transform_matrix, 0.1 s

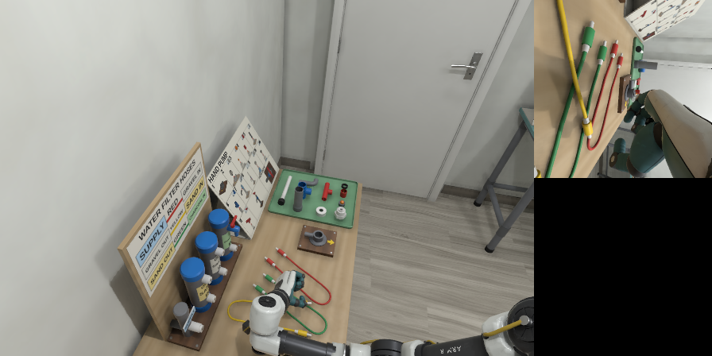R 430 -380 74, -67 -37 -64, 48 -88 1, 15, tips 17 26 107, 17 68 108, 6 44 74, -10 40 66, -22 40 58. Base. Camera 391 144 1001, 20 -72 -67, -96 -27 -1
matrix: 0.568 0.478 -0.670 0.430 0.305 -0.878 -0.368 -0.380 -0.765 0.005 -0.644 0.074; gripper: 0.015; thumb: 0.017 0.026 0.107; index: 0.017 0.068 0.108; middle: 0.006 0.044 0.074; ring: -0.010 0.040 0.066; little: -0.022 0.040 0.058
base: 0.000 0.000 0.000

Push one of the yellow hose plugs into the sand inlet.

matrix: 0.575 0.435 -0.693 0.422 0.279 -0.900 -0.334 -0.381 -0.769 -0.001 -0.639 0.067; thumb: 0.017 0.026 0.106; index: 0.018 0.068 0.108; little: -0.021 0.039 0.059
